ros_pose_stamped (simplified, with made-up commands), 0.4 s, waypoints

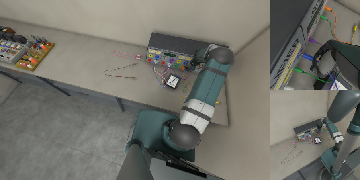R 699 -115 954, 30 55 -78, -11 -79 -60, 0, tips 16 37 106, 19 52 107, 6 43 68. Base. Camera -4 189 1756, 40 11 -91, 26 -96 0
pose: {position: {x: 0.6991, y: -0.1150, z: 0.9545}, orientation: {x: -0.938, y: 0.099, z: -0.129, w: 0.305}}
gripper: {position: 0.0000}
thumb: {thumb_x: 0.0157, thumb_y: 0.0368, thumb_z: 0.1058}
index: {index_x: 0.0190, index_y: 0.0525, index_z: 0.1074}
middle: {middle_x: 0.0064, middle_y: 0.0432, middle_z: 0.0679}
base: {forward: 0.0000, left: 0.0000, turn_left: 0.000}

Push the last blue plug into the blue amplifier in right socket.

pose: {position: {x: 0.7173, y: -0.1141, z: 0.9550}, orientation: {x: -0.938, y: 0.098, z: -0.131, w: 0.306}}
thumb: {thumb_x: 0.0196, thumb_y: 0.0499, thumb_z: 0.0989}
index: {index_x: 0.0221, index_y: 0.0405, index_z: 0.1004}
middle: {middle_x: 0.0064, middle_y: 0.0432, middle_z: 0.0639}
base: {forward: 0.0001, left: 0.0000, turn_left: 0.000}
